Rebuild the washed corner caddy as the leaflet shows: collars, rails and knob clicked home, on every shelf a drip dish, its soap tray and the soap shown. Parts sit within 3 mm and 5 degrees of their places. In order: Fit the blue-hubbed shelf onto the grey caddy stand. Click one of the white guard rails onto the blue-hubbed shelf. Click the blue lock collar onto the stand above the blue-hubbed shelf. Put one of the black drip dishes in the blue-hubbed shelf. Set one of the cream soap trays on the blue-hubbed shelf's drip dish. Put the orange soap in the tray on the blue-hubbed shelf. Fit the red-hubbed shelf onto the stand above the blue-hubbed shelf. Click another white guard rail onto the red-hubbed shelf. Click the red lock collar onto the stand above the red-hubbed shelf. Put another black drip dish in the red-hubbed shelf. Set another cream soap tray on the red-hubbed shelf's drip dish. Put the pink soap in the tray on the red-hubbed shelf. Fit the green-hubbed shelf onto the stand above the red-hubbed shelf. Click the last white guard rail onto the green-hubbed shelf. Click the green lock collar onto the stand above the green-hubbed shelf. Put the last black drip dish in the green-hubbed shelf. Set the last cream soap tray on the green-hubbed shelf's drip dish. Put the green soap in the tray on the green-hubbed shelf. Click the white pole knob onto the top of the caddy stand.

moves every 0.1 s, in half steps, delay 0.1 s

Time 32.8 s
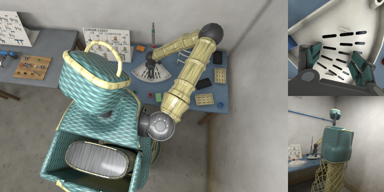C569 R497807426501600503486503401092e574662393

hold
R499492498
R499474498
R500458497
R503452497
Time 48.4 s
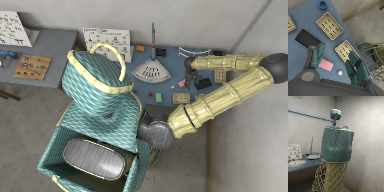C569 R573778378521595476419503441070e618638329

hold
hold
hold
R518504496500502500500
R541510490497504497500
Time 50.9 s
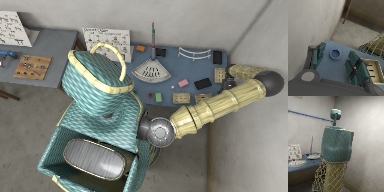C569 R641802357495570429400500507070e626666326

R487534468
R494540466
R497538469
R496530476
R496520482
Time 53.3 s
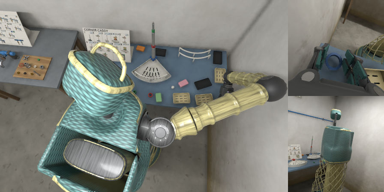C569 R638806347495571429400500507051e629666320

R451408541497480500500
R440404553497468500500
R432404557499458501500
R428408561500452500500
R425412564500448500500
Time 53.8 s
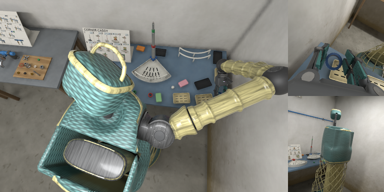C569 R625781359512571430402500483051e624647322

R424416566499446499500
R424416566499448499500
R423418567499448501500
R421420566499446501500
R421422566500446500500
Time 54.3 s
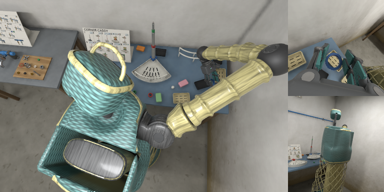C569 R604758377545571445422500437051e610627334

R421422568500448500500
R420422570500448500500
R420424570500446500500
R420426570500446500500e453450510
R418426568500448500500
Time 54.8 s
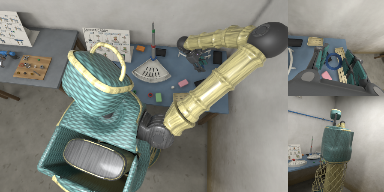C569 R582736395566570474464500407051e594610342

R420428570501448501500
R418428571501446501500
R416428571500446500500
R417428570500446500500
R416428571501446501500e477472486
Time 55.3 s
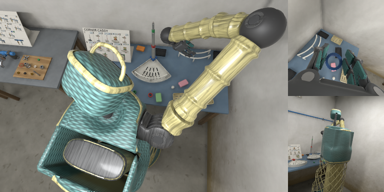C569 R559716415570571509514499401051e581597342

R416430571501446501500
R416432574501446501500
R413434574501444501500
R411434576501444501500
R411436576501446501500
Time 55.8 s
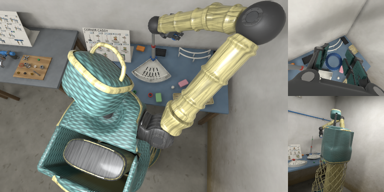C569 R536698434556571542561499421051e575590339

R411442576501452501500e493502510
R411448576501458501500e489506520
R420462570501468501500e478506531
R428476561501480501500e469506537
R445496547501488501500
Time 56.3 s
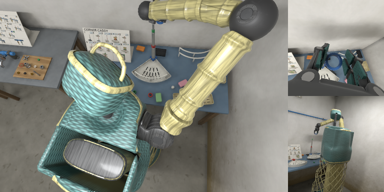C569 R511683454535571561588499452051e570589344

R461518534
R480538520501498501500
R494554509
R500564503
R500568500
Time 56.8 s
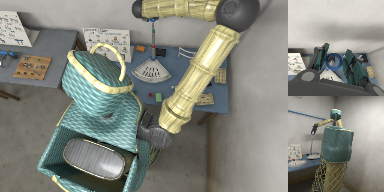C569 R502689462531571563590499457051e563593353

R500580500
R500590500e502542544
R500594500
R500594500
R499594499
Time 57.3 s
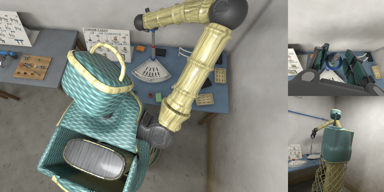C569 R502712462531571563590499457051e562602364

R499592499e497554545
R499592499e499558544
R500592500e497558542
R500582500e496552538
R499570499e497546531
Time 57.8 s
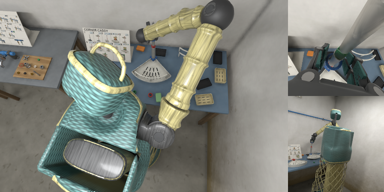C569 R502738462531571563590500457051e561617377

R499550499
R500532497
R501514499
R499506499
hold
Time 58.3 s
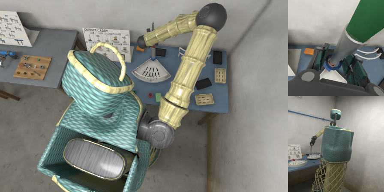C569 R502750462531571563590500457051e560625382

hold
R500500500
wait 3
R501500499
hold
hold
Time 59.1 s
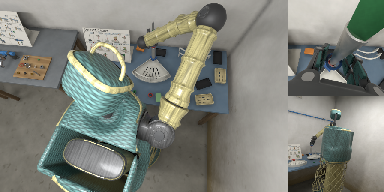C569 R502750462531571563590500457051e560625382

hold
R501502501
R503504503
R501514501
R500522500
R500520500
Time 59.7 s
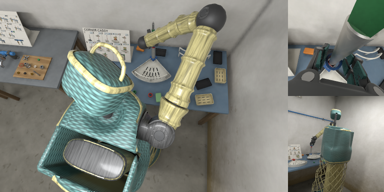C569 R503753462531571563590500457051e560626383

R500512500
R500510500
hold
hold
hold
R499516499
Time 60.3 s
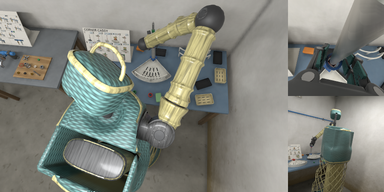C569 R502755462530571563590500457051e560629384

R499536499501500499500
R500552500e496542521
R500558500e496546521
R500562497e494550523
R500562497500500497500e492550523
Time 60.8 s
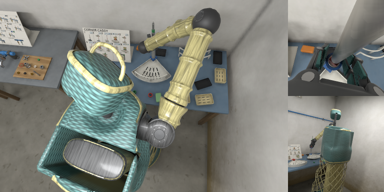C569 R502765463531570564590500457051e559637388

R500564497
R500564497
R500564497
R500564497
R500558497e494548514
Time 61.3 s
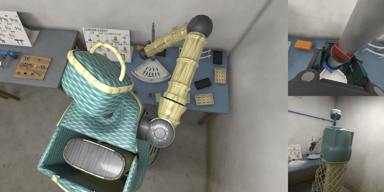C569 R502783462531570565590499457051e556650394

R500552497e497544511
R501538499e499532507
R500524497e499520504
R500516497e500514503
R501516499
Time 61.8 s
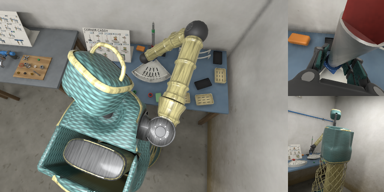C569 R502795462531570565590500457051e555661397

R501516499
R501518499
hold
hold
hold
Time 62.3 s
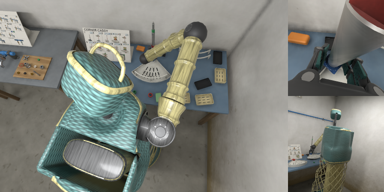C569 R502796463531569565590500457051e555662397

R503508497
R503502497
R501500499
R501498499497500500517
hold
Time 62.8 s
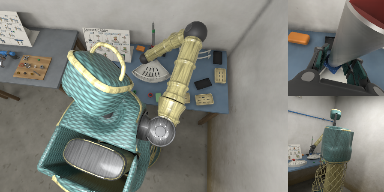C569 R502796463531570564590500457051e555662397

hold
hold
R497496497
R491484486
R486468472
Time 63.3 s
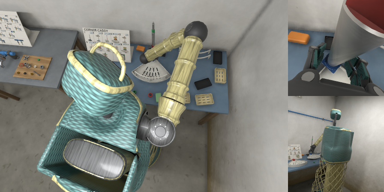C569 R502796462531571564590499457068e555661397

R478450453
R473436442e501450487
R474434441e503450486
R481440445496500501524e510448482
R494444449492500503500e518446476
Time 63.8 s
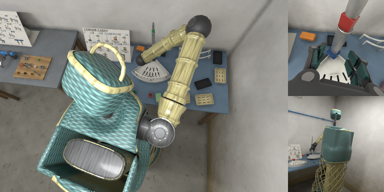C569 R496780448531571564590499457068e555650394

R505448449487500504500
R519450452486498506500
R535452456484498507500
R555456459483500509500
R570460460483500509500e580450425
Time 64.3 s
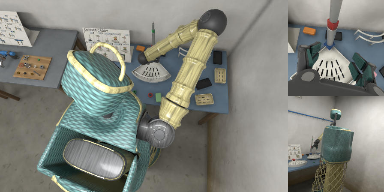C569 R501766435526579555591499459092e564634384

R579468463482498507500e582456420
R582476468480498509500e576462420
R583486473482500507500e569472425
R582498471483500509500
R582510471484498507500
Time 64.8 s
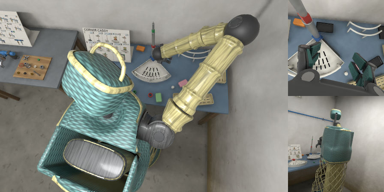C569 R523760426519589542592499460092e585623364

R582520471487498504500
R580532473493500501500e551516454
R580544473e555532459
R582558471e555542461
R585566471e554550463
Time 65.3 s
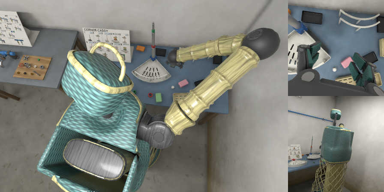C569 R545769418516592535592499461092e600626349

R583570470e552554461
R576568471e546552464
R565556477e538544470
R552544481e530534476
R532530487e518524484
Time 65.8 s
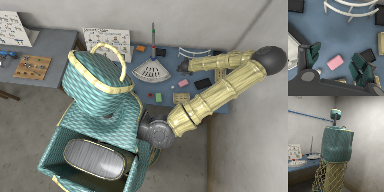C569 R566786411516592535592499461092e613639339

R520520491e510516490
Re504506496
R503500500
hold
R499500499499500501500
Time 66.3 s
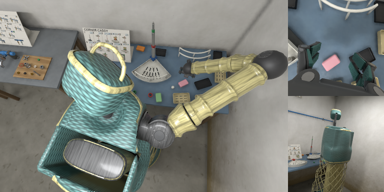C569 R570790409516592535592499461092e616643336

hold
hold
B500500501
B500500511
B500500528
R496500504 B500500544
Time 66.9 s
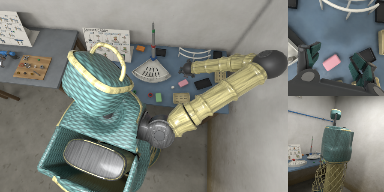C569 R568790410515592535593500462092e615643338

B500500552
B500500551
R499498498 B500500542
B500500525
hold
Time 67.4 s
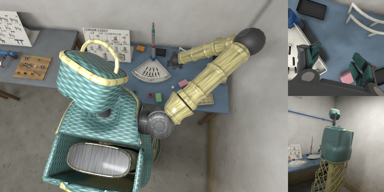C569 R543790430509593537598499478092e602642367

R503500498
hold
hold
hold
R518500491
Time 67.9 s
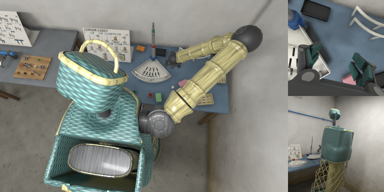C569 R542790431508593537598499480092e601643369

R543500478
R572498464e546496435
R594498454e557496413
R607498447e558492403
R610500445e551490403
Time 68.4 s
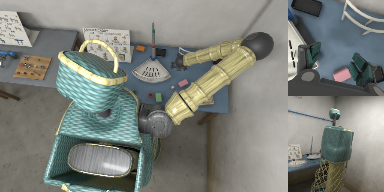C569 R557790424508592537598500480092e610642355

R612500448e541486407
R613500453e531482414
R608498464e515476439
R601498478e499468469
R595498494494500499500e478456510
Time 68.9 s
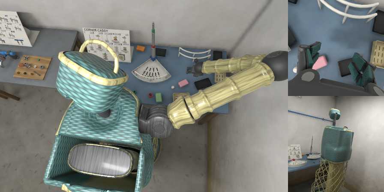C569 R587790411507592538598500480092e621638331

R587500504491500501500e459448547
R574498513490500499500e445448573
R560498518490500499500
R554498519490500499500
R548496525490500499500
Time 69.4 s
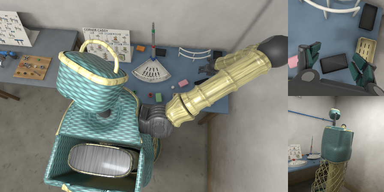C569 R610790412506595531598500480092e609625344

R543496529491500501500e396484625
R540496531493500500500
R547498534490500499500e420516592
R561498555487498502500e412540605
R574498578482498502500e409568612
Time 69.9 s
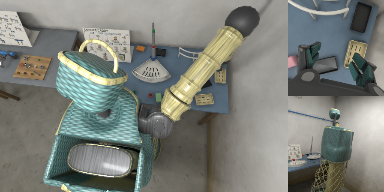C569 R623789420505597523598500481092e584623375

R580500593479498502500e416596607
R579504596479498502500e437616588
R574508592481498501500e468624563
R567512585484498501500e494622538
R555518571490500499500
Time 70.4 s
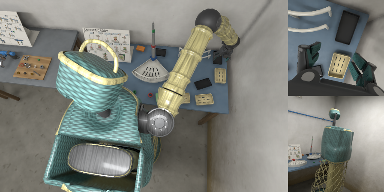C569 R643790444501600505599500483092e565650400

R541524554494500499500
R524522532
R513518515
R508508502
hold
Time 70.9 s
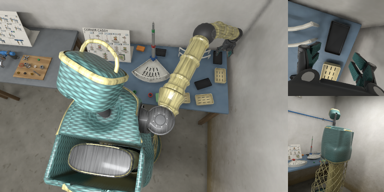C569 R653796458500600498599500483092e569671403

hold
hold
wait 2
R498498501
hold
hold
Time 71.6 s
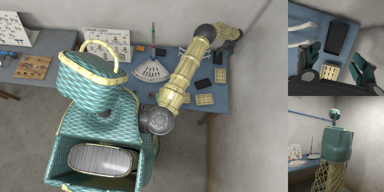C569 R653796458500600499599499483092e570671402

R496500501
R488508503
R481522508
R483540514
R488554518
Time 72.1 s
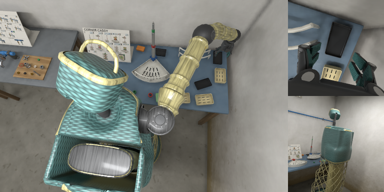C569 R650800459500600499599499483092e569673403

R497560517
R500556514
R501544512e504554495
R499532513e501548497
R498522508
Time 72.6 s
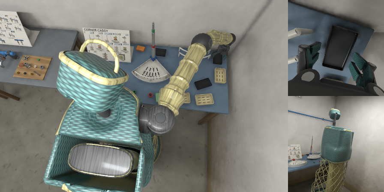C569 R650814463500600499599500483092e570689402

R501514504
R499506503
R498502501
R499498498
R501498497500500500478
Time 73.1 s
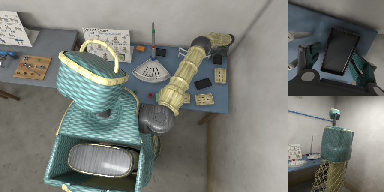C569 R650818464500600499599500483092e571694402

hold
hold
hold
hold
hold
R500476500
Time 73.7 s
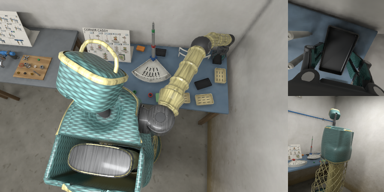C569 R650818464500600499599500483078e571694401

R497452499
R493422500500494500500
R487404499499486498500
R478400500499474498500
R468408500497464499500e468408510
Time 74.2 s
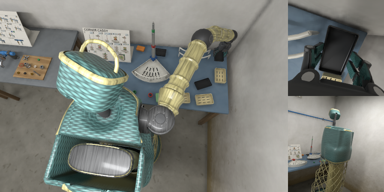C569 R649803464501600500599499488079e568678404

R458420499498460501500e464414507
R447430500498458501500
R432440500497456499500
R420450503499456498500
R412464501499454498500
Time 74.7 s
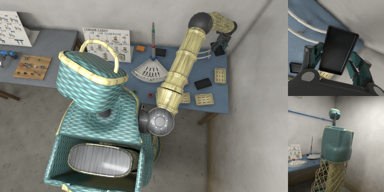C569 R637782464502600500597498526078e558653405

R406476500500454500500
R396488500500450500500e451442499
R385498500500444500500e447448500
R374504498500440500500
R373506494500440500500
